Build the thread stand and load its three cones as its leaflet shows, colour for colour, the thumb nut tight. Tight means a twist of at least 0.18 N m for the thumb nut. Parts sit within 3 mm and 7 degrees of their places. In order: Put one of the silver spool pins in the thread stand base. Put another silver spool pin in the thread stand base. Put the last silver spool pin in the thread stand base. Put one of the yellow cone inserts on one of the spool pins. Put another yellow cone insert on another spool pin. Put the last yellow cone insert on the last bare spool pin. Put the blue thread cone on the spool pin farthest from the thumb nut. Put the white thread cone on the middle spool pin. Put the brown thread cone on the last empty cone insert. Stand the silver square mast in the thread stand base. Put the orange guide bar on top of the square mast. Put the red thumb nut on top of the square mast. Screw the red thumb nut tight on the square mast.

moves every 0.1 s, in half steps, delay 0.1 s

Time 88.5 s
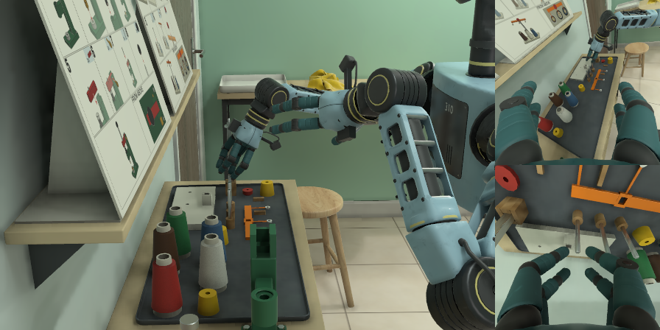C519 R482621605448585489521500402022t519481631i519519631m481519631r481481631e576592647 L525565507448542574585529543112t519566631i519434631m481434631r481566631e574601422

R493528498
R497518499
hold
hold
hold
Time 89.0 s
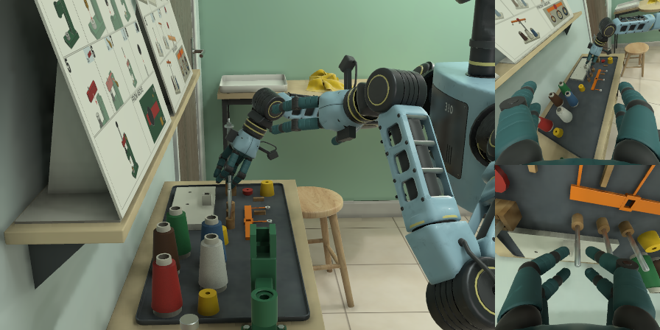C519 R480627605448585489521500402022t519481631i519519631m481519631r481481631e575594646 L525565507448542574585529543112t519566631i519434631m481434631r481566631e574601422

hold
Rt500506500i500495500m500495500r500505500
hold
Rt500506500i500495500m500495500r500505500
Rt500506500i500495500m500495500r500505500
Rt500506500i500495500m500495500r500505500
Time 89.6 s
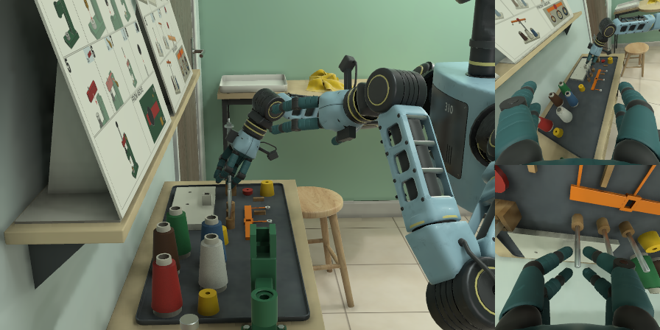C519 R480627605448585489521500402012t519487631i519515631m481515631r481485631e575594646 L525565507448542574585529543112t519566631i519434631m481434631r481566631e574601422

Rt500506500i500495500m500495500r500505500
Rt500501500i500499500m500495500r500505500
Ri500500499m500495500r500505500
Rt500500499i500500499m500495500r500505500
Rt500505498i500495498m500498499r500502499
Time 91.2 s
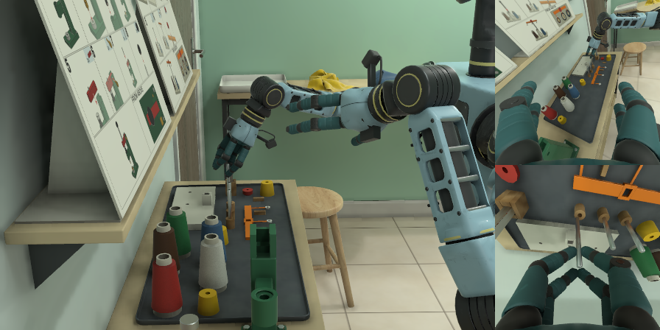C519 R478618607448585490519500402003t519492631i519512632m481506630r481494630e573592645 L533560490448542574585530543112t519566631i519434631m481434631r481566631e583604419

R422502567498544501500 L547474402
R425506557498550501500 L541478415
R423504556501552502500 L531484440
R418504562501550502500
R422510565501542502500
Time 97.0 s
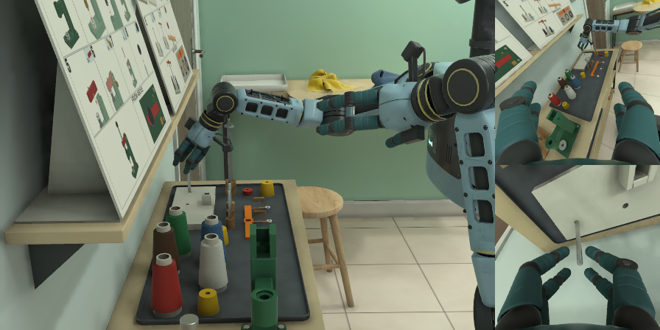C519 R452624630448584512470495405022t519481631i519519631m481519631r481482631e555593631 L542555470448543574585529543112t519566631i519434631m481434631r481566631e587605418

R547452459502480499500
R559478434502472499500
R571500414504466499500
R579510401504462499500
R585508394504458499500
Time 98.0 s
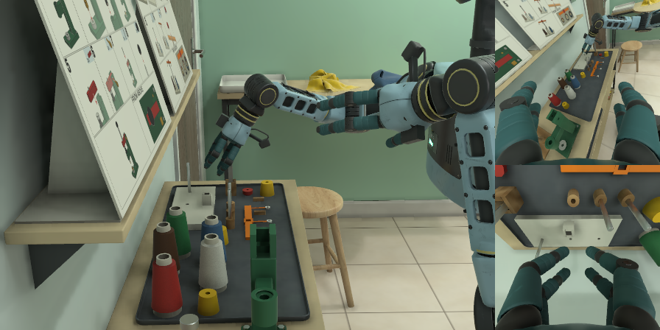C519 R476616602446584495508499400022t519481631i519520631m481519631r481481631e568594641 L542555470448542574586529543112t519566631i519434631m481434631r481566631e587605418

R538512458501478497500
hold
R509504490
hold
hold
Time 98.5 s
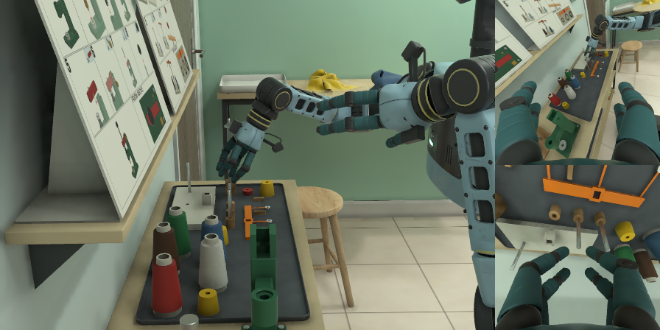C519 R483618593448585489521500402022t519481631i519520631m481519631r481481631e570595642 L542555470448542574585529543112t519566631i519434631m481434631r481566631e587605418

hold
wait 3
R497514499
R494530496
R490540495
R490542497
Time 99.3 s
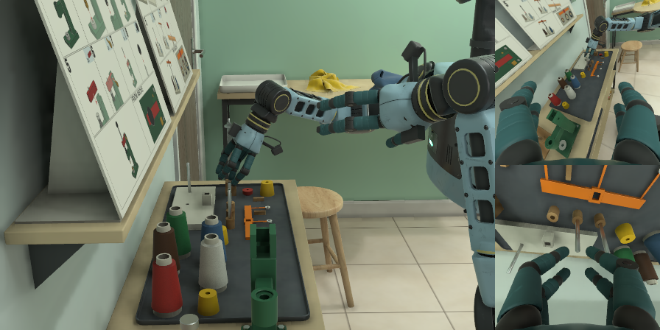C519 R482620593449585489522500402022t519481631i519520631m481519631r481481631e570595642 L542555470448542574585529543112t519566631i519434631m481434631r481566631e587605418

R491536499
R495530498
R497518499
hold
hold
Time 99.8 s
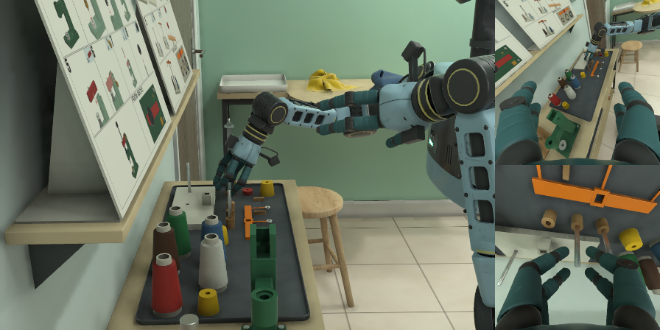C519 R481627592448585489522500402022t519481631i519520631m481519631r481481631e570598641 L542555470448542574585529543112t519566631i519434631m481434631r481566631e587605418

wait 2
Rt500506500i500494500m500494500r500505500
hold
Rt500506500i500494500m500494500r500505500
Rt500506500i500494500m500494500r500506500
Rt500506500i500494500m500494500r500505500
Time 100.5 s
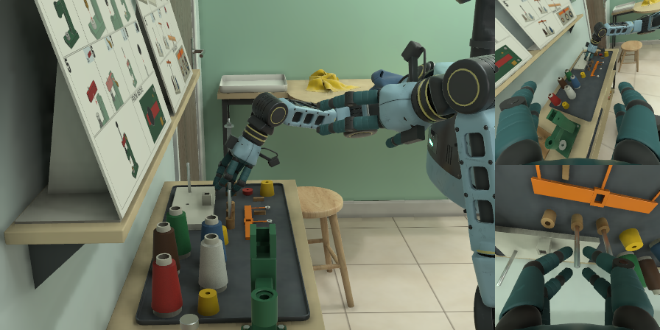C519 R481627592448585489522500402012t519487631i519514631m481514632r481485631e570598641 L542555470448542574585529543112t519566631i519434631m481434631r481566631e587605418

Rt500506500i500494500m500494500r500505500
Rt500501500i500499500m500494500r500506500
Rt500500499i500499499r500505500
Rt500504498i500495498m500497499r500502499
Rt500508497i500489496m500493496r500506497
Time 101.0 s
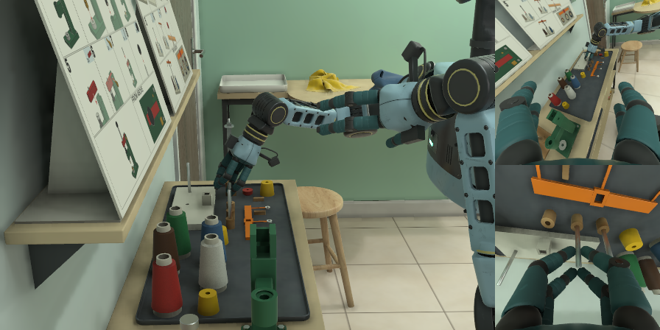C519 R481627592448585489522500402006t519490632i519512632m481507632r481492632e570598641 L542555470448542574585529543112t519566631i519434631m481434631r481566631e587605418

Rt500509497i500488496m500492495r500507496
hold
hold
R503486501t500507497m500493497
R503472501i500488495
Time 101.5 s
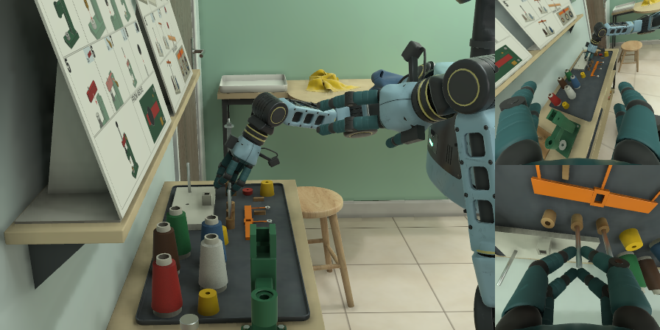C519 R481627592448585489522500402003t519492631i519511632m481505630r481493630e570598641 L542555470448542574585529543112t519566631i519434631m481434631r481566631e587605418

R501460502
R499454503
R484452508500502500500
R461454516500504500500
R427472529498508501500
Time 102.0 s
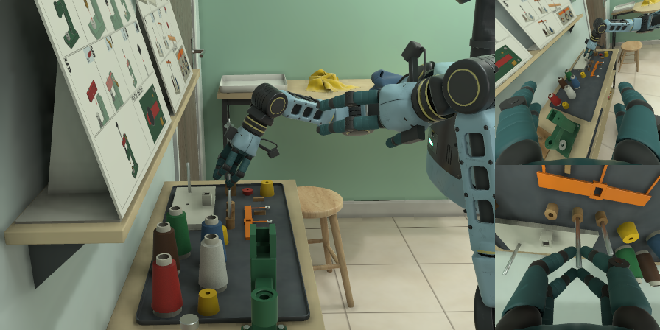C519 R480620592448585489521500402003t519492631i519511632m481505630r481493630e568596641 L542555470448542574585529543112t519566631i519434631m481434631r481566631e587605418

R398490542498512501500
R383504551498520501500
R381510558498524501500
R400516560499524503500
R424520555499518503500
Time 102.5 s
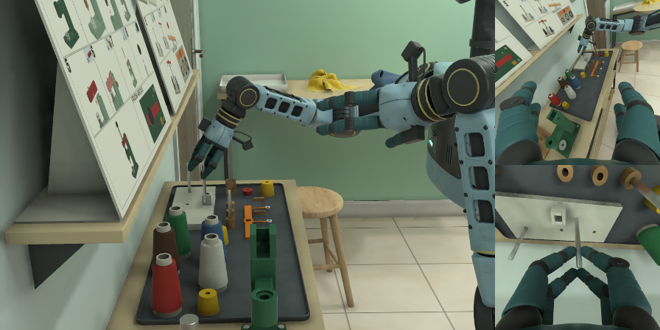C519 R462618600448585492513498401003t519492631i519511632m481505630r481493630e558595633 L542555470448543574585529543112t519566631i519434631m481434631r481566631e587605418

R455516540501512504500
hold
hold
hold
R501500502
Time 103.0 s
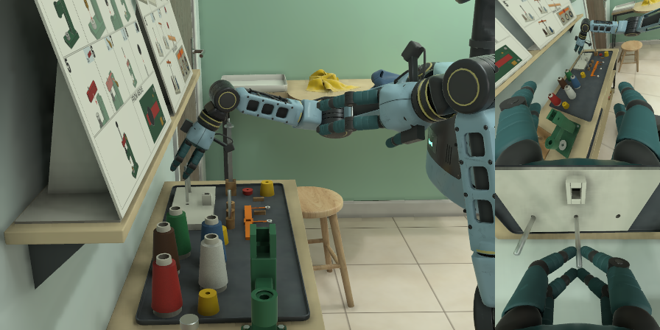C519 R452621607447585496505498400003t519492631i519511632m481505630r481493630e553593628 L542555470448543574585529543112t519566631i519434631m481434631r481566631e587605418

hold
hold
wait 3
R503500501497500499500
R503502501496500499500
R503506501
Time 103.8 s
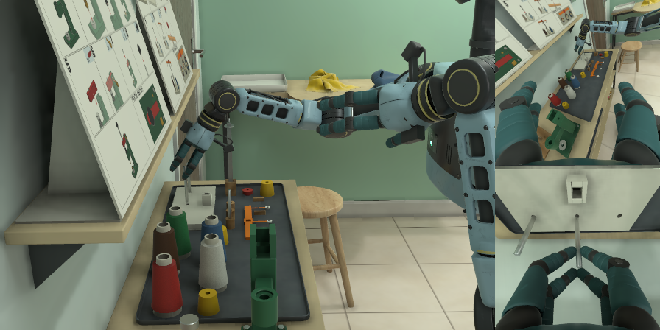C519 R451621607447585496505498400003t519492631i519511632m481505630r481493630e553593628 L542555470448542574585529543112t519566631i519434631m481434631r481566631e587605418

R501508504496500499500
R501510502
R501510502
R502508499
hold
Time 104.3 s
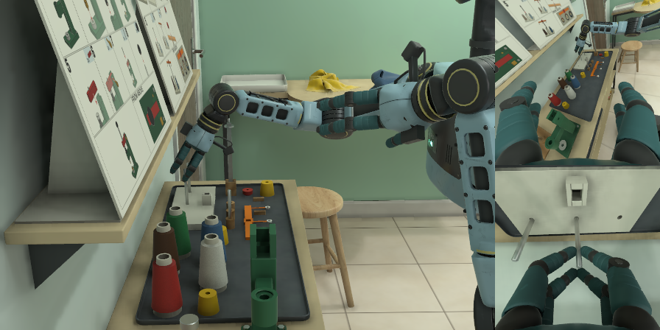C519 R451623608447585494505496400003t519492631i519511632m481505630r481493630e553594628 L542555470448542574585529543112t519566631i519434631m481434631r481566631e587605418

hold
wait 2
R503508501
R503516501
R503516501t500506498
hold
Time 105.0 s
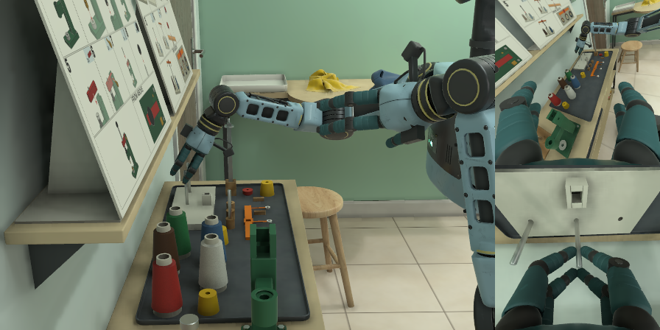C519 R451624608447585494505496400003t519492631i519511632m481505630r481493630e553595628 L542555470448542574585529543112t519566631i519434631m481434631r481566631e587605418

R502504499
hold
hold
hold
Rt500503499i500494498m500496499r500503499
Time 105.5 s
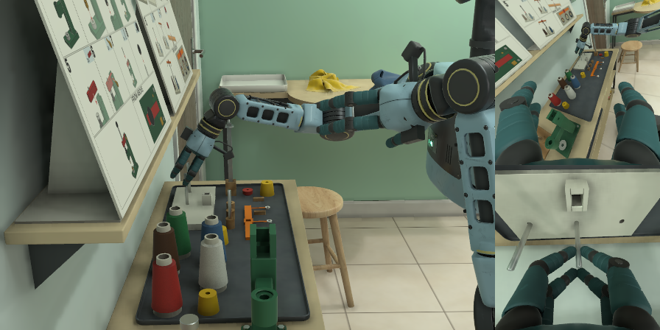C519 R451626608447585494505496400004t519491632i519512632m481506631r481492631e554595628 L542555470448542574585529543112t519566631i519434631m481434631r481566631e587605418

Rt500499500i500501500m500499500r500499500
Rt500498500i500502500m500502500r500498500
Rt500496500i500504500m500504500r500496500
Rt500490499i500509499m500511500r500491500
Rt500492499i500506499
Ri500503499m500508500
Rt500499500r500497500
hold
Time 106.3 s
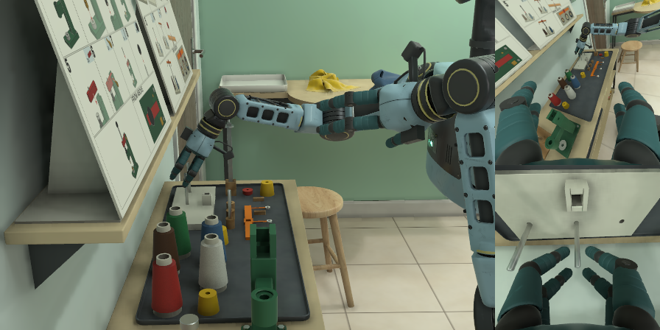C519 R451626608447585494505496400021t519482631i519519631m481516631r481484631e554595628 L542555470448542574585529543112t519566631i519434631m481434631r481566631e587605418

hold
hold
R508496499504500501500t500499500i500501500m500501500r500498500
R513494500509500501500
Rm500501500r500499500
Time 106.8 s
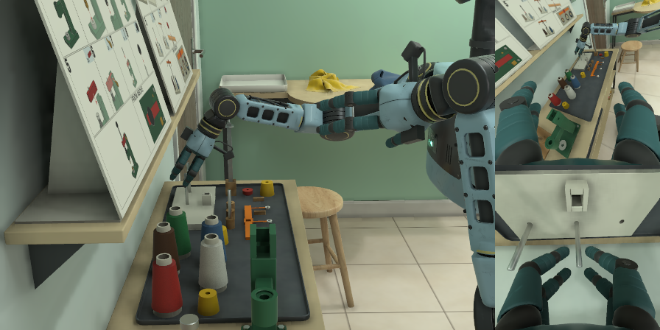C519 R452626608447585495505497400021t519481631i519519631m481518631r481482631e554595628 L542555470448542574585529543112t519566631i519434631m481434631r481566631e587605418

R509496501506500500500
hold
hold
hold
Rt500505500i500495500m500495500r500505500
hold
